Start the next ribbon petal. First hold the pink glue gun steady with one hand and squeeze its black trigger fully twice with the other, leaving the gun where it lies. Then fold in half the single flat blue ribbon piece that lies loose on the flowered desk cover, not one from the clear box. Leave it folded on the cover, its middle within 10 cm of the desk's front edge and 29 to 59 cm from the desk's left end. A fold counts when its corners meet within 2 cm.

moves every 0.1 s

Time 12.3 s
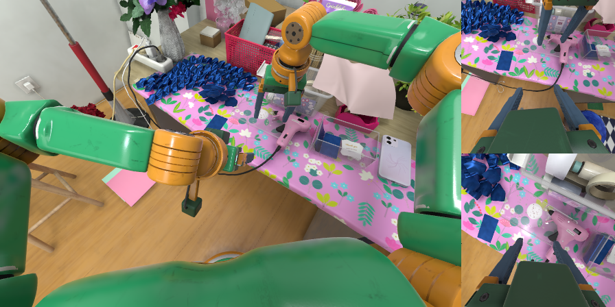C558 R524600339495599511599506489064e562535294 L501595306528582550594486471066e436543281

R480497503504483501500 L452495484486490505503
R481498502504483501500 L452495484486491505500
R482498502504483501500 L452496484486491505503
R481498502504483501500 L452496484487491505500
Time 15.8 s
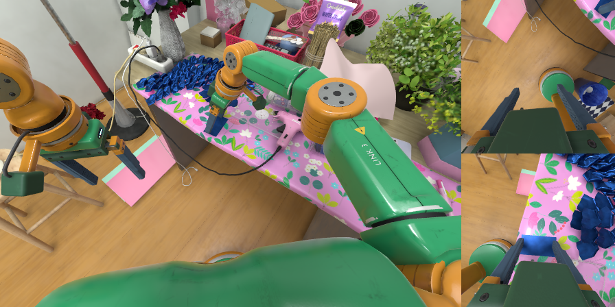C558 R486614346469594512547504588061e536552298 L446591289500600500599500514080e409540256

R502503500
R503503503
R504503505
R505503505
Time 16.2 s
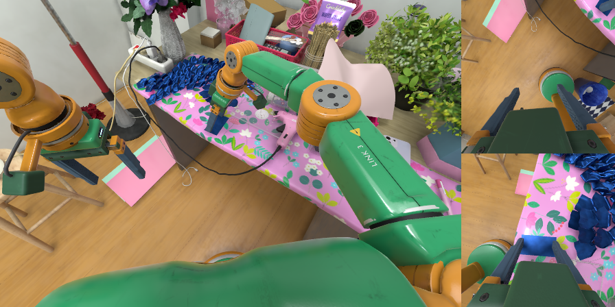C558 R487614348469594513547504588061e534553298 L446591289500600500599500514080e409541257

R505503504
R503504502501500499500
R502505499502500498493
R501505498502500499500
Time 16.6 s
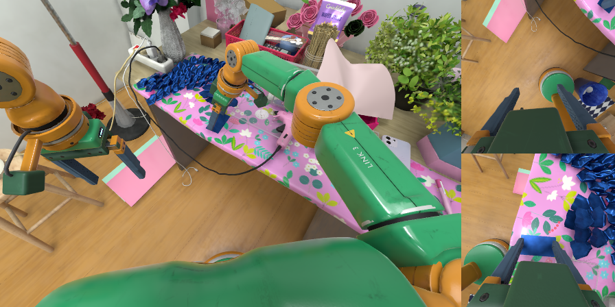C558 R488614349471595515547501588054e533553298 L446591290500600500599500514080e409541257

hold
hold
R502504498499500500490
hold
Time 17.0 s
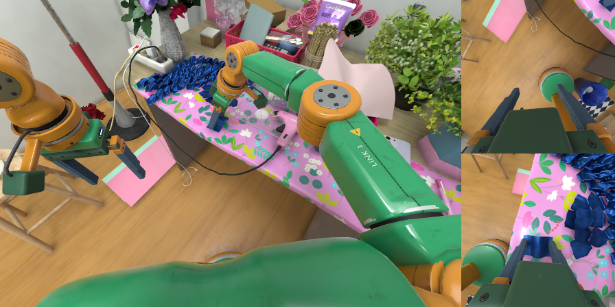C558 R487614349471594515547501588044e535553298 L446591290500600500599500514080e409541257

R501504499500500499497
hold
hold
hold
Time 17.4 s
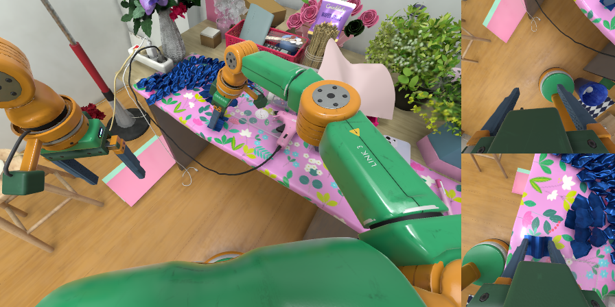C558 R487614349471595515547500588041e534553298 L446591290500600500599500514080e409541257

R501504499500499500490
hold
R501503499500500500497
hold
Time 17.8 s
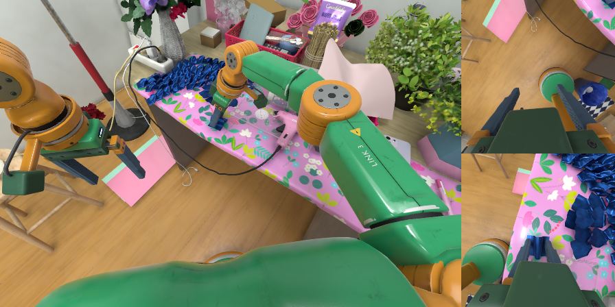C558 R487614349471594515547500588029e535553298 L446591289500600500599500514080e409541256

R502502500500500500490
R502500500500500500490
R501497499500500500495
R501495499
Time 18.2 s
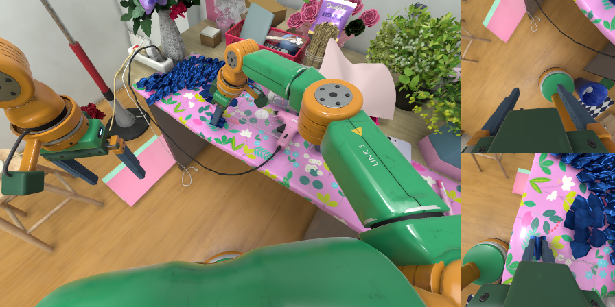C558 R488614348471595515547501588014e535553298 L446591289500600499599500514080e409540256

R501494499501500499495
R501494498504500498500e504491501 Le500501501
R501495498506500497497
R502495498506500497500
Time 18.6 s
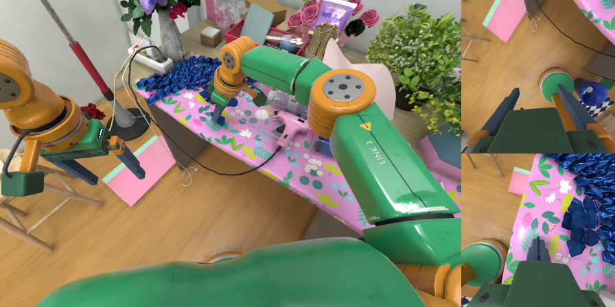C558 R488611349474594521547493588002e537549298 L446591289500600500599500514080e409541256

R501496498505500497495
R501496498505500498500
R501497499503500499500
R501498499501500499500
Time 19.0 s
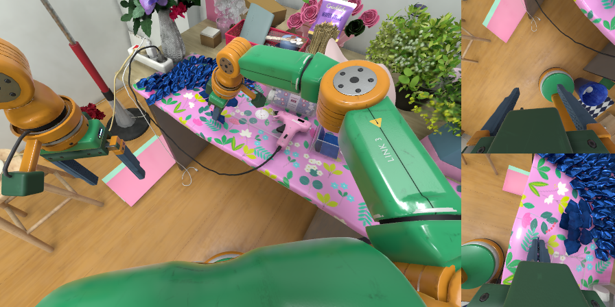C558 R488610349477594526547487587002e540546298 L446591289500600499599500514080e409541256

hold
hold
hold
R503500502507500497500
R505501505514500493500
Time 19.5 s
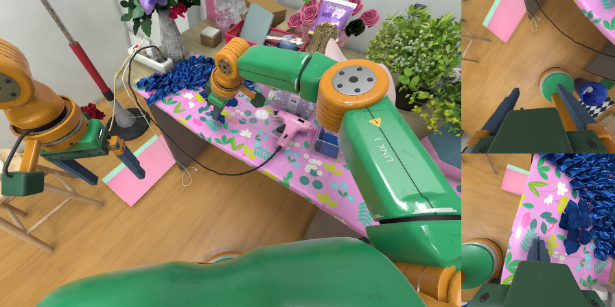C558 R488610349479593530546483587002e540546298 L446591289500600499599500514080e409541256

R505501506516500491500
R505500506516500491500
R505499505516500492500e491489497
R505500505515500492500e489493497
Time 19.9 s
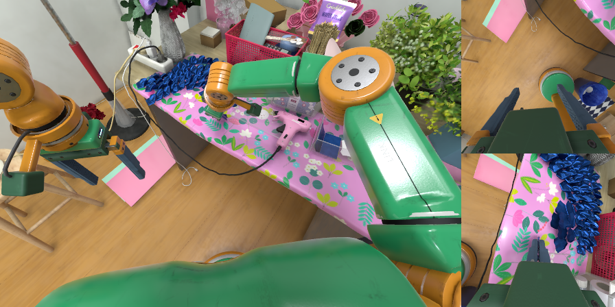C558 R490611352491585552543456579002e538541297 L446591289500600499599500514080e409541256

R503502501514500492500e490501498
R500505498512500493500
R499503498508500496500
hold
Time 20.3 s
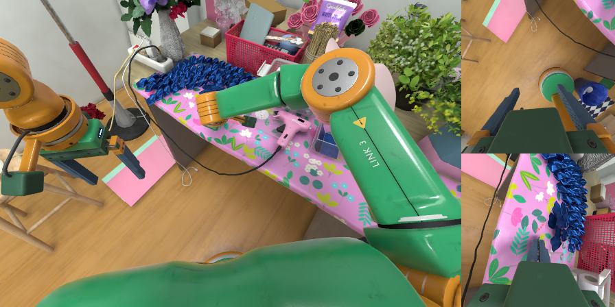C558 R490612352498576565538440571002e533542297 L446591289500600499599500514080e409541256

hold
R502500499
hold
R501500499500500500510
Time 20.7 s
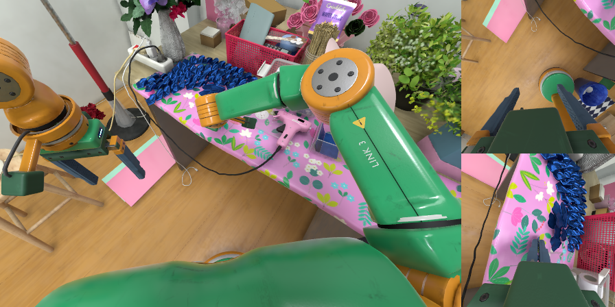C558 R490612352499575566537439570002e534542297 L446591289500600500599500514080e409541256

R501499499500500500507
R501499499499500501508
R501499499493500504500
R501499498487500507523
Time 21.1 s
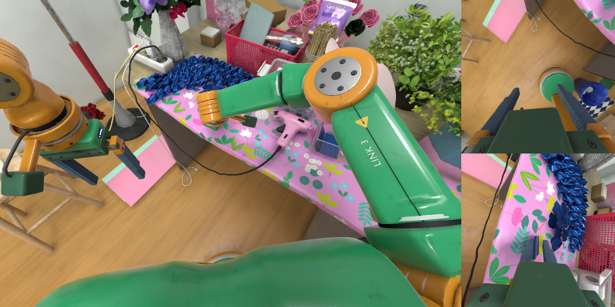C558 R490612352497578562539443573019e535541297 L446591289500600500599500514080e409541256

R500500496484500509500
R499501493484500509513
R498501493484500509500
R497502493484500509510
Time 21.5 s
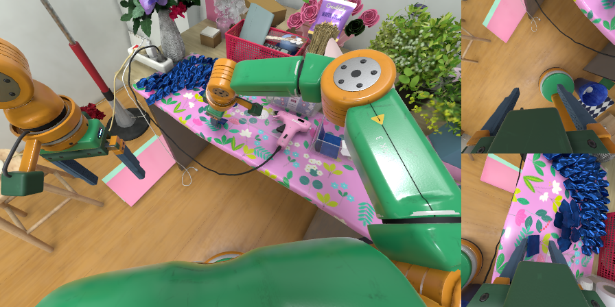C558 R489612350486590542545468584044e540543298 L446591289500600500599500514080e409541256

R498502494485500509500
R499500494487500508504
R499489495
R499475496501500499500
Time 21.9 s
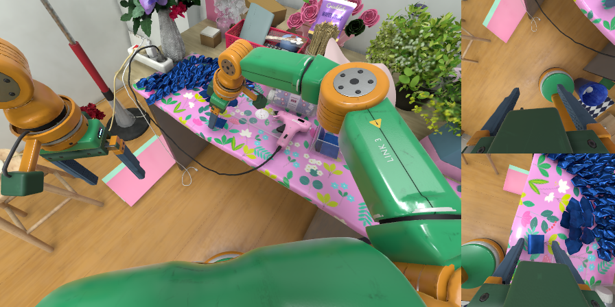C558 R488611348477594525547488588058e540546298 L446591289500600500599500514080e409541256

R500459497508500496500
R500453498510500495500
R500468498507500496500
R500489499503500498503
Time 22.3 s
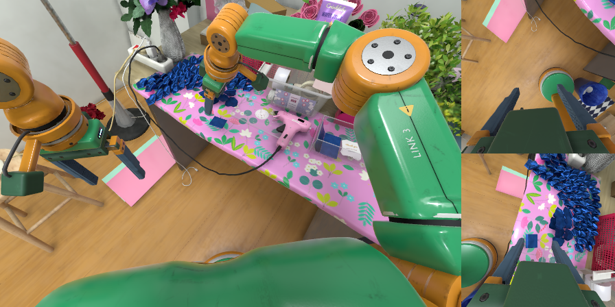C558 R488594348482592535546476586058e541536297 L446591289500600500599500514080e409541256

hold
hold
hold
hold
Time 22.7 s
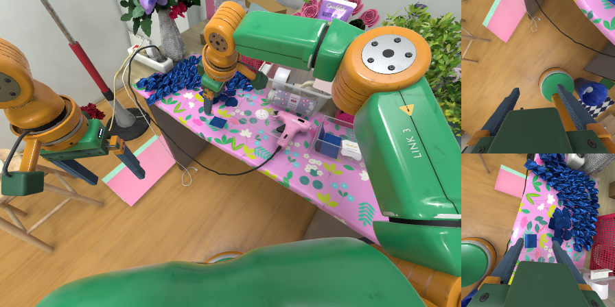C558 R488594348483592536545475586061e541536296 L446591289500600499599500514080e409541256

hold
hold
hold
hold
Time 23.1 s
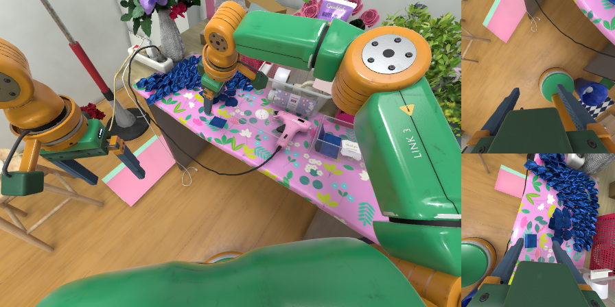C558 R488594348483592536546475586061e541536296 L446591289500600500599500514080e409541256

hold
hold
hold
hold
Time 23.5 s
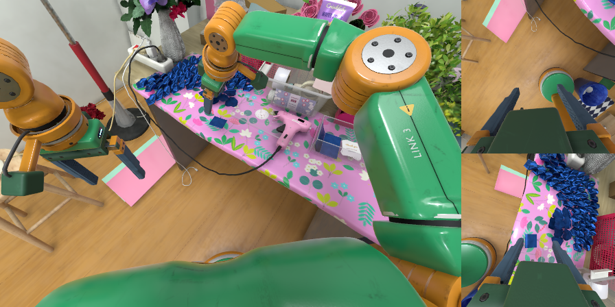C558 R488594348483592536546475586061e541536296 L446591289500600499599500514080e409541256

done
